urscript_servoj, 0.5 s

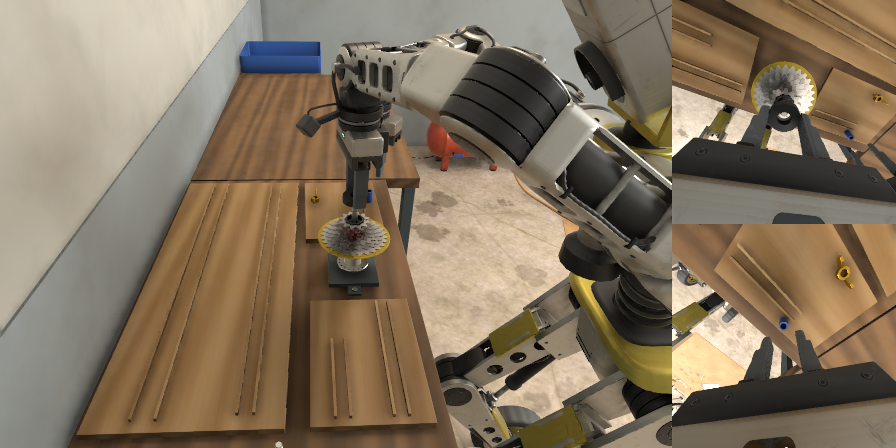R joints 121 68 -115 116 102 -89 -20, 380 -303 96, 0 0 -100, 90 -43 0, 32. L joints 125 -2 -111 77 130 -80 83, 415 -68 169, 0 0 -100, 24 -97 0, 41. Torso joints 295. Base. Camera 428 584 554, 2 -82 -57, -100 -4 1
servoj([2.1052, 1.1925, -2.0024, 2.0186, 1.7767, -1.5544, -0.3485]) # right
rq_move(180) # right
servoj([2.1868, -0.0373, -1.9336, 1.3398, 2.2651, -1.4035, 1.4425]) # left
rq_move(160) # left
set_torso([0.295])
set_base([0.000, 0.000, 0.0000])

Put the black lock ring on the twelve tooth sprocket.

servoj([2.1431, -0.0312, -1.9597, 1.3957, 2.2160, -1.3299, 1.4760]) # left
rq_move(182) # left
set_base([0.000, 0.000, -0.0002])
